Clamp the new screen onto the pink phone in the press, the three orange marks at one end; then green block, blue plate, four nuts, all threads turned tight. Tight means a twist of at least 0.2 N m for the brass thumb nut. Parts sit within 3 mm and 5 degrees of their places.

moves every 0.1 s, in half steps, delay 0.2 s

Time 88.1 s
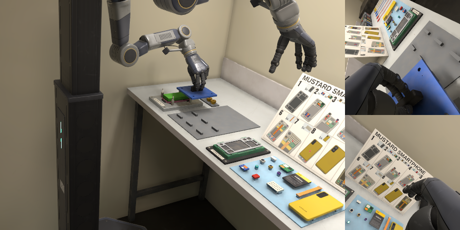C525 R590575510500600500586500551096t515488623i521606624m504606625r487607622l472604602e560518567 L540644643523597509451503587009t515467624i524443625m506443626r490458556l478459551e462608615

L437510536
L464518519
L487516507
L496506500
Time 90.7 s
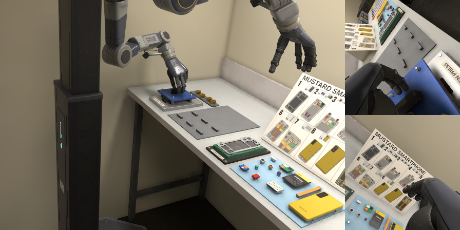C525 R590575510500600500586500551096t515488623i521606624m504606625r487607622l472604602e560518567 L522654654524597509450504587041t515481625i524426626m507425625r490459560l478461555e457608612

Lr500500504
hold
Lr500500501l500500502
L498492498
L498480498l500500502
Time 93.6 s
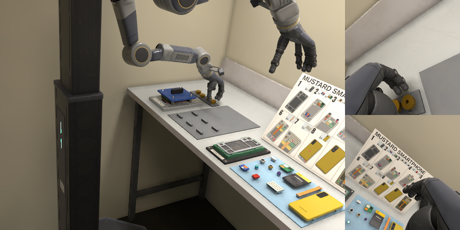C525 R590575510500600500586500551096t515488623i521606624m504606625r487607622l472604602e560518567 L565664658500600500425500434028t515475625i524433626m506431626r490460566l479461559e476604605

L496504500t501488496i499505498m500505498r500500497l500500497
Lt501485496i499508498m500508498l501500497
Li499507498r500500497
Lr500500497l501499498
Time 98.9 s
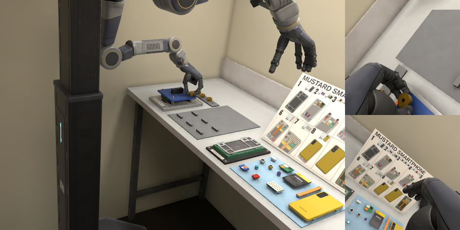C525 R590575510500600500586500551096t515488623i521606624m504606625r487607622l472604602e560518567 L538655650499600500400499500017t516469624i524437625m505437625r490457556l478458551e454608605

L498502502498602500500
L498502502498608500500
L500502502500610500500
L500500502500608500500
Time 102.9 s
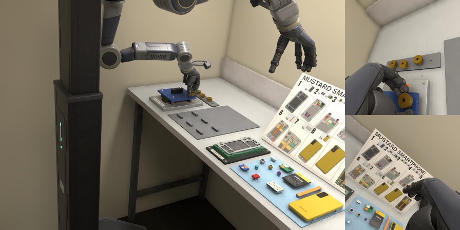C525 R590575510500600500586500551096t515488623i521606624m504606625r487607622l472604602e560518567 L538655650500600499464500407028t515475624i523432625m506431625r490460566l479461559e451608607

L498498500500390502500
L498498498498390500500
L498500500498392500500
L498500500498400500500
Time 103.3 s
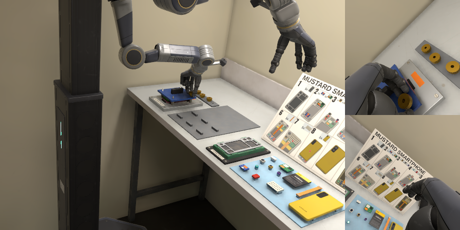C525 R590575510500600500586500551096t515488623i521606624m504606625r487607622l472604602e560518567 L538655650501600500545500411028t515475624i523432625m506431625r490460566l479461560e475604600

L498498500500422500500
L496498500500460500500
L496498500
hold
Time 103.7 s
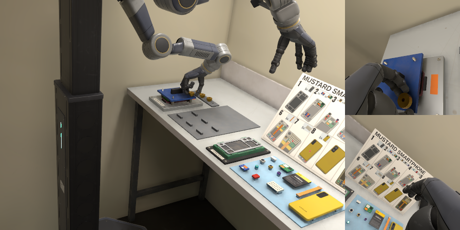C525 R590575510500600500586500551096t515488623i521606624m504606625r487607622l472604602e560518567 L539655650500600500593500463028t515475624i523432625m506432625r490460566l479461560e496593603

L498498500500500500500
hold
hold
hold
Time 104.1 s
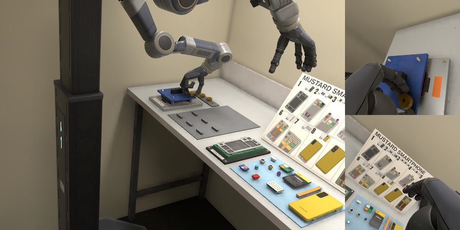C525 R590575510500600500586500551096t515488623i521606624m504606625r487607622l472604602e560518567 L538655650500600500595500468028t515475624i523432625m506432625r490460566l479461560e497592603

hold
L494500501
hold
hold
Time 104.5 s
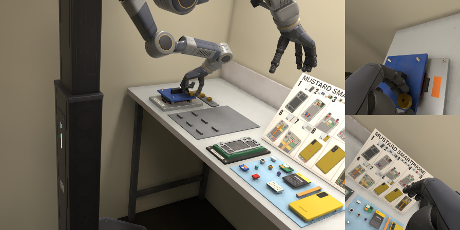C525 R590575510500600500586500551096t515488623i521606624m504606625r487607622l472604602e560518567 L539655650500600500595500468028t515475624i523432625m506432625r490460566l479461560e497592603

hold
L498500500500502500500t500495500i500505500m500506500
L498498498500504500500t500497500i500503500m500502500
L498498498500506500500t501494499i500502500m500503499r500500499l500500499
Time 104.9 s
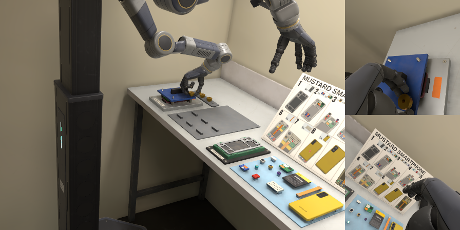C525 R590575510500600500586500551096t515488623i521606624m504606625r487607622l472604602e560518567 L538655650500600500595500467027t515474624i523433625m506432625r490460566l479461560e497592603

L498498500500510500500t501486497i499505499m500506498r500500497l500500497
L496500500500520500500t502478493i499509497m499510496
L496500500500530500500i499509497r500500497l501499497
L496500500500550500500t502478493i499510497m499511496r500500497l501499498
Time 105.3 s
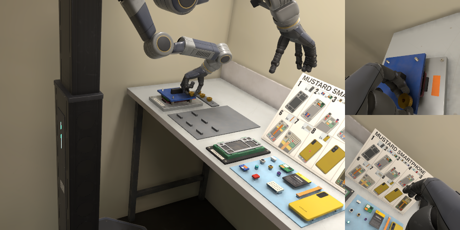C525 R590575510500600500586500551096t515488623i521606624m504606625r487607622l472604602e560518567 L538655650500600500591500459019t515470624i523436625m506436624r490460563l478460557e495594602

L496498500500570500500l501499498
L496500500500590498500r500500497l500500498
L496500500500602498500t501479492r500500497l500500498
L496500500500608500500
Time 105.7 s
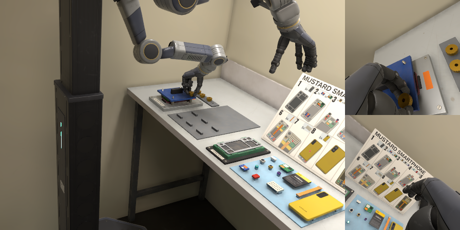C525 R590575510500600500586500551096t515488623i521606624m504606625r487607622l472604602e560518567 L538655650500600500559500419017t516469624i524437625m505437624r491460561l479459555e480602600

L496500502500610500500r500499498l500499498
L496500502500610500500
L496500502500606500500
L496500502500598500500t500479492r499499499l500499499
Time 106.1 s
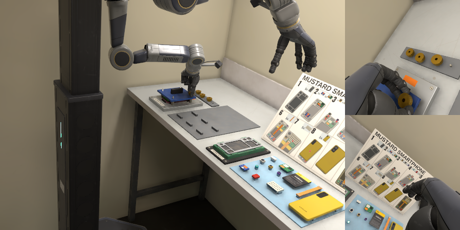C525 R590575510500600500586500551096t515488623i521606624m504606625r487607622l472604602e560518567 L538655650500600500490500401017t516469624i524436625m505437624r491460558l479459553e461608604

L498502500500588498500
L498502500498582498500
L498500502498576500500t500480493r500499499l500500499
L498500502500574500500
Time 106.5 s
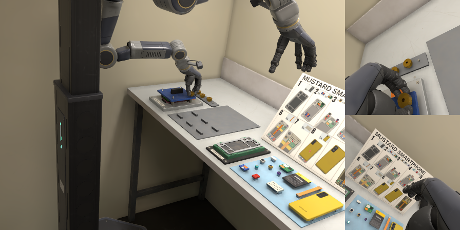C525 R590575510500600500586500551096t515488623i521606624m504606625r487607622l472604602e560518567 L538655650499600500426499432017t516469623i524436625m505437625r490459557l478458552e445608608

L498500502500574498500
L498500502500574498500
L498500500500574500500
L498502500500582500500e592496498
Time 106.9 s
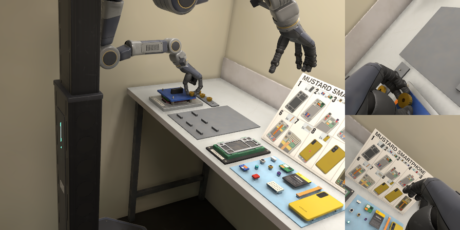C525 R590575510500600500586500551096t515488623i521606624m504606625r487607622l472604602e560518567 L538655650500600500401500490017t515469624i524436625m505437625r490458556l478458551e449608606

L500502500500596500500
L500500500500604500500
L500500500500608500500
L500500500500610502500
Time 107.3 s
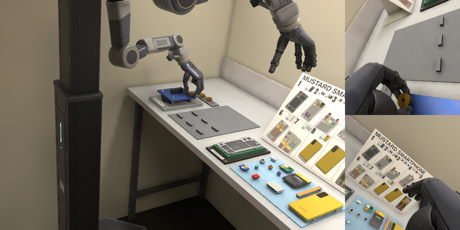C525 R590575510500600500586500551096t515488623i521606624m504606625r487607622l472604602e560518567 L538655650500600501412500547017t515469624i524437625m505437624r490458556l478458551e464607607

L498498500500610502500
L498498500500610502500
L498500500500610502500
L498498500500610502500
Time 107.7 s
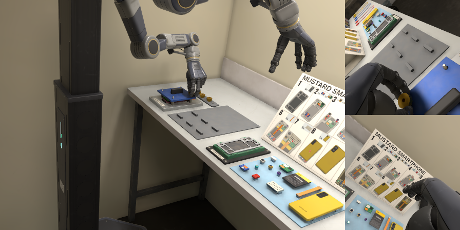C525 R590575510500600500586500551096t515488623i521606624m504606625r487607622l472604602e560518567 L538655650501600500475500597017t515469624i524437625m505437624r490458556l478458551e483600619

L498498500502610502500t499479492m501509496r500499500
L498500500502604502500
L496498500502592502500
L496498500500568502500
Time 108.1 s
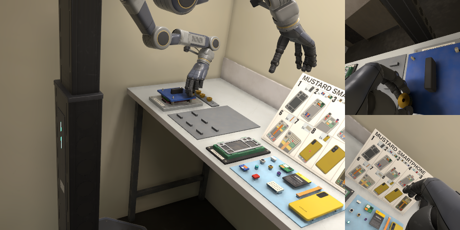C525 R590575510500600500586500551096t515488623i521606624m504606625r487607622l472604602e560518567 L538655650501600500562499578017t515469623i524437625m506437625r490457556l478458551e495590630

L496498500500534502500
hold
hold
Lt503479493
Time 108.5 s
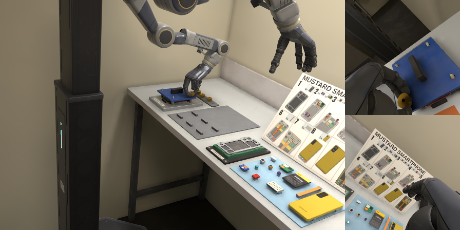C525 R590575510500600500586500551096t515488623i521606624m504606625r487607622l472604602e560518567 L538655650500600500583500555017t513469623i524437625m507436625r490457556l478458551e497589630

hold
L498498498500496500500t502488497i499505499m500506498
L498498500500488500500t500499500i500501500m500501500
L498498500500468500500t500501500i500499500m500499500
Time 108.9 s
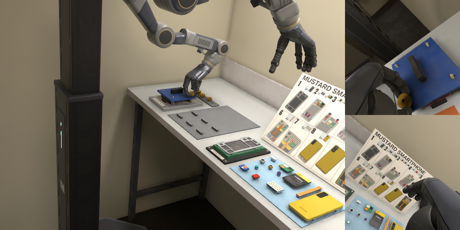C525 R590575510500600500586500551096t515488623i521606624m504606625r487607622l472604602e560518567 L538655650500600500583500556017t513469623i524437625m507436625r490457556l478458551e497589630

L498500500502438498500t500502500i500497500m500498500
L496500500502412498500t500502500m500498500
L496498500500400500500e472526482
L498498500500394500500
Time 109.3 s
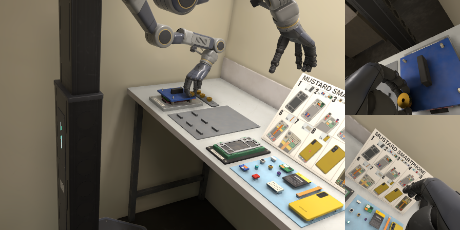C525 R590575510500600500586500551096t515488623i521606624m504606625r487607622l472604602e560518567 L538655650500600501551499586023t512472624i524434625m507433625r490457556l478458551e494591630

L498500498500392500500
L496500498500392498500
L496500498500392498500
L496500498500392500500
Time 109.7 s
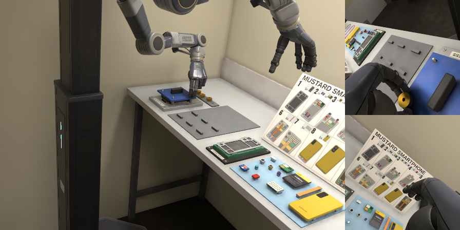C525 R590575510500600500586500551096t515488623i521606624m504606625r487607622l472604602e560518567 L538655650500600500481500598024t512472624i524434625m507433625r490457556l478458551e487597624

L498500498500392500500t501501500r500500501l500500501
L498500496500394500500r500501501l500501501
L498498498500402500500
L498498498500410500500r500501501l500501501
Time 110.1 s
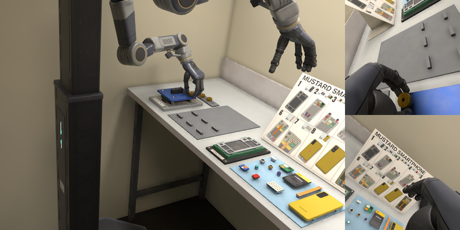C525 R590575510500600500586500551096t515488623i521606624m504606625r487607622l472604602e560518567 L538656650499600501415499552025t513473624i524434625m507433625r490457557l478458551e471606611

L498500498500416500500r500500501
L500500498500424498500
L500500498500426498500
L500500498500426500500
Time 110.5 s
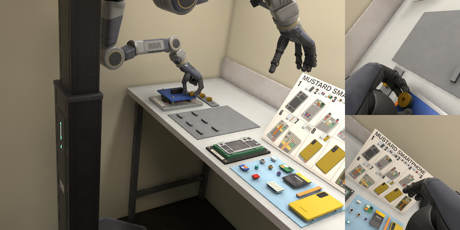C525 R590575510500600500586500551096t515488623i521606624m504606625r487607622l472604602e560518567 L537655650499600500401499488025t513473624i524433625m507432625r490458558l478459552e450608606

L500500498500428500500
L498500498500426500500
L500498500500416498500
L500498500502408498500
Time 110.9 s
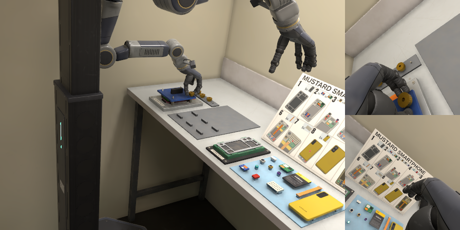C525 R590575510500600500586500551096t515488623i521606624m504606625r487607622l472604602e560518567 L538656650499600500422499438025t513473624i524434625m507433625r490458558l478459552e443608608

L500498500502400500500
L500498500500394500500t501501500i500499500m500499500r500501502l501500502e600492469
L500498502500390500500r500502503
L498500498498390500500r500501504l500500503
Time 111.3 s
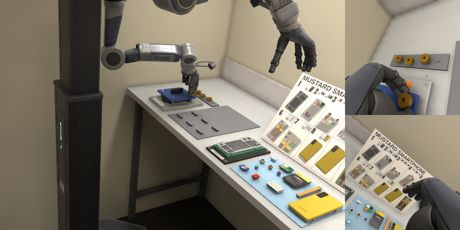C525 R590575510500600500586500551096t515488623i521606624m504606625r487607622l472604602e560518567 L538655650500600500482500402025t513473624i524434625m507433625r490458558l478459552e453608606

L498498500498390500500i500499500r500500504
L498498500500390502500t501501500r500499503
L498498500500396502500r500500502l500500502
L498498500500406500500m499499500r500500502
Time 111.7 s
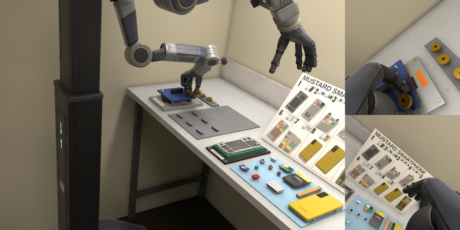C525 R590575510500600500586500551096t515488623i521606624m504606625r487607622l472604602e560518567 L538655650500600500569500428027t514474624i524432625m507432625r490459563l478459556e484600600

L498498502500436500500i500499500r500501502l501501503
L496498500500474500500l501502503
hold
hold
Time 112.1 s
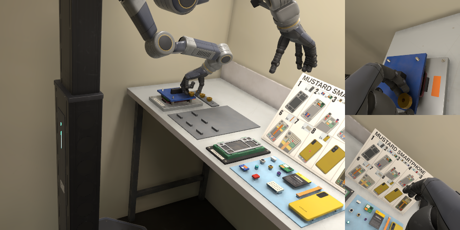C525 R590575510500600500586500551096t515488623i521606624m504606625r487607622l472604602e560518567 L539655650500600500595501468028t515475624i524432625m506431625r490460565l478460558e497592603

L496500500500502498500m500502500
L496500502498504498500t500492500i500509500m500510500
L496500502498508500500t500498500i500501500m500501500
L498500500500512500500t501490498i499504499m500504498r500499498l500499498
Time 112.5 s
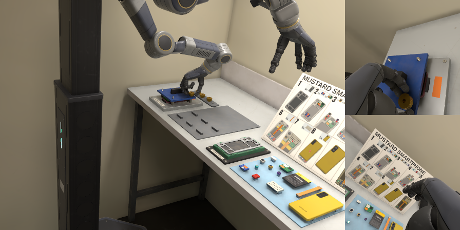C525 R590575510500600500586500551096t515488623i521606624m504606625r487607622l472604602e560518567 L538655650500600500595500467028t515475624i524431625m506432625r490460566l479461560e497592603

L498500498500520500500t502483495i498505498m500506497r500500497l501500497
L496498500500530500500t502478493i498509497m500510496
L494498501500550500500r500500497l501499497
L494500501500570500500t501479493i499510497m500510496r500500497l501500498e436536482
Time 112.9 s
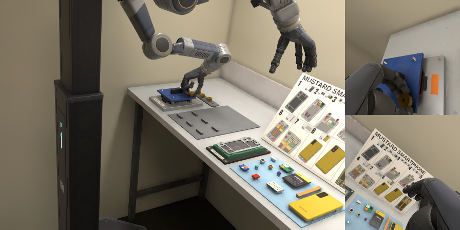C525 R590575510500600500586500551096t515488623i521606624m504606625r487607622l472604602e560518567 L538655650500600500588500453018t516470623i523436624m506437624r491460563l479461557e493595602

L496500500500590498500l500500498
L496500500500604498500r499500497l500500498
L496500500500608500500l500500498
L496500500500610500500
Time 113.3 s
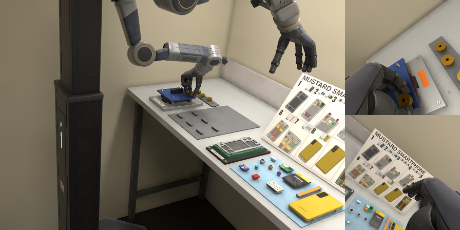C525 R590575510500600500586500551096t515488623i521606624m504606625r487607622l472604602e560518567 L538655650500600499550499414018t516469624i523437624m506437624r491460561l479461555e480602599

L496500500500610500500t500479492r500499498l500499498
L496500500500608498500
L496500500500598498500
L496500500500590498500
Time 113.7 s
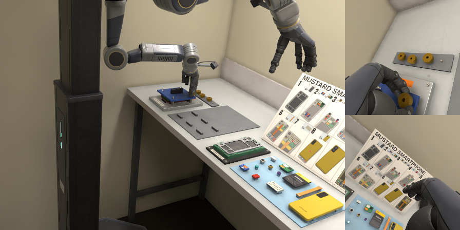C525 R590575510500600500586500551096t515488623i521606624m504606625r487607622l472604602e560518567 L538655650499600499470499405017t516469624i523436624m506437624r490460558l479460553e456608605

L498500500500584498500t499480493r500499499l500499499
L498500500500576498500
L498500500500572500500
L498500500500574500500r500499499
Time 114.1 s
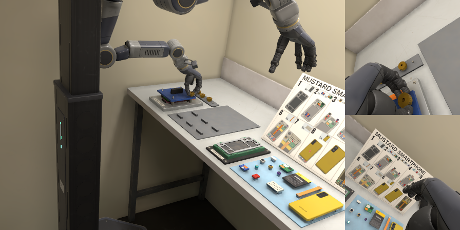C525 R590575510500600500586500551096t515488623i521606624m504606625r487607622l472604602e560518567 L538655650500600500413499450017t516469623i523436625m506436625r490458557l478459551e443608607

L498500500500576500500t500482494i499508498m499509497
L498500500500576498500t499486495i499507498m499507497r499499499
L498500500500582498500t499487496i499506499m500507498e590496498
L498500500500594500500t499484495i499507498m500508497
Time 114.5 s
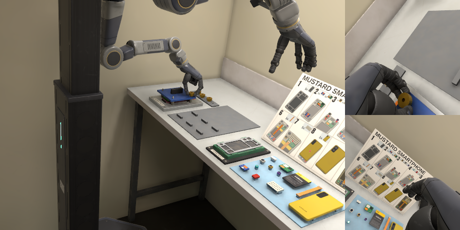C525 R590575510500600500586500551096t515488623i521606624m504606625r487607622l472604602e560518567 L538655650499600500400499497017t515469623i524436625m506436625r490458556l478458551e449608606

L500500500500604500500t500481493i499509497m500510496r500499500
L498500500500608500500t501479493i499509497
L498498500502610500500
L498498500502610500500
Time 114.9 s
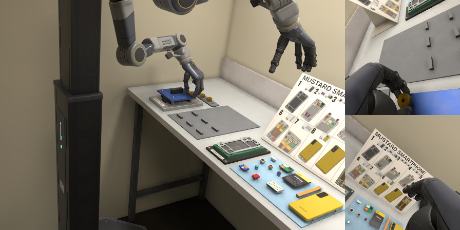C525 R590575510500600500586500551096t515488623i521606624m504606625r487607622l472604602e560518567 L538656650500600499430500572017t514469624i524437624m506437624r490457556l478458551e476604612

L498498500502610500500
L498498500502610500500
L498500498502610502500
L498500498502610502500
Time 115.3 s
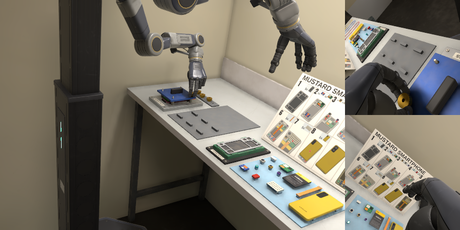C525 R590575510500600500586500551096t515488623i521606624m504606625r487607622l472604602e560518567 L538656650501600500496500600017t514469624i524437624m506437625r490457556l478458551e486598623

L498498498500602500500t501482494i499507498m500509497
L496498498500590500500t501479493i499508498m500510496
L496498498500566500500t501485495i499506498m500507497
L496500498500532500500
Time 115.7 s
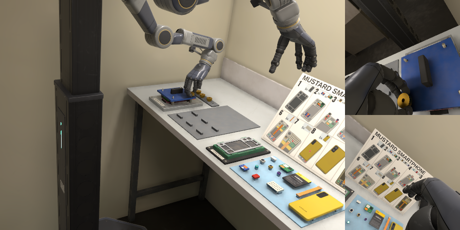C525 R590575510500600500586500551096t515488623i521606624m504606625r487607622l472604602e560518567 L538656650500600500575499566017t514469624i524437625m506437625r490457556l478458551e496589630

Lt501482494i499506498m500508497
L496498500t502479493i499507498m500509497
Lt502478492m500509496
L496498500500494500500t501488497i499504499m500505498
L496498500500486500500t500499500i500501500m500501500
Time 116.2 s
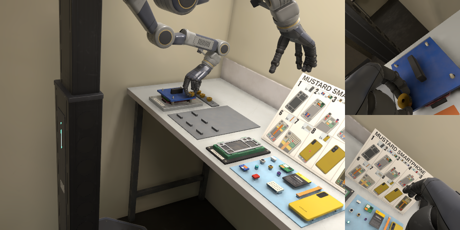C525 R590575510500600500586500551096t515488623i521606624m504606625r487607622l472604602e560518567 L538656650500600500584500554017t514470624i524437624m506437625r490457556l478458551e497589630

L496500500500466500500t500502500i500499500m500499500
L498500500500436498500t500503500i500497500m500498500
L498500500500412498500i500497500m500498500
L498498500500398498500t501501500
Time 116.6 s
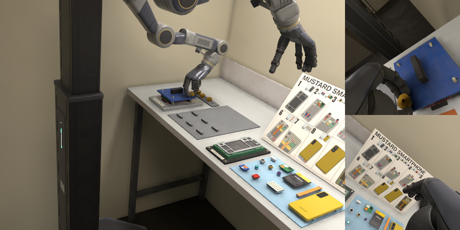C525 R590575510500600500586500551096t515488623i521606624m504606625r487607622l472604602e560518567 L538656650500600500572500569021t513472624i524437625m506435625r490457556l478458551e496590630

L498498500500392500500m500499499
L496500498500392500500i500501500
L498500498500392500500e453538444
L496500498500392500500
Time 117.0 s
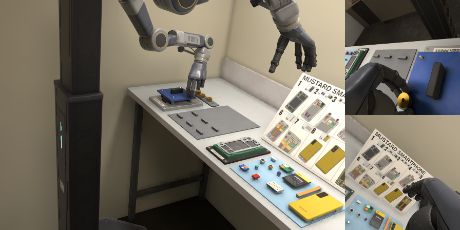C525 R590575510500600500586500551096t515488623i521606624m504606625r487607622l472604602e560518567 L538656650500600500502500600025t514473624i524434625m506433625r490457556l478458551e486598625

L496500498500392500500
L498500498500392500500
L498498498500394500500
L498498498500402500500
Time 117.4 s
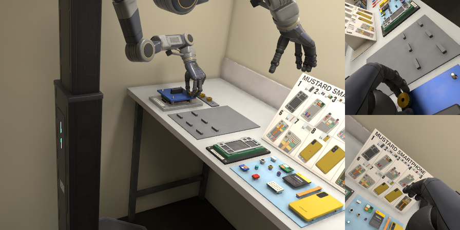C525 R590575510500600500586500551096t515488623i521606624m504606625r487607622l472604602e560518567 L538656650500600500427500569025t514473624i524435625m506433624r490457556l478458551e471606611

L498500498500408500500
L498500500500416500500i499501499
L498500500500424498500
L500500498500426498500
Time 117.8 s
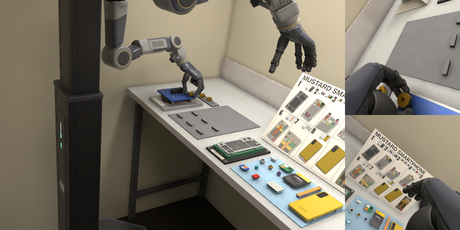C525 R590575510500600500586500551096t515488623i521606624m504606625r487607622l472604602e560518567 L537656650499600500401499510025t514473624i524434625m506433624r490457556l478458551e454608606

L500500498500428500500
L498498498500428500500
L498500498500424500500
L498500500500416500500i500502500
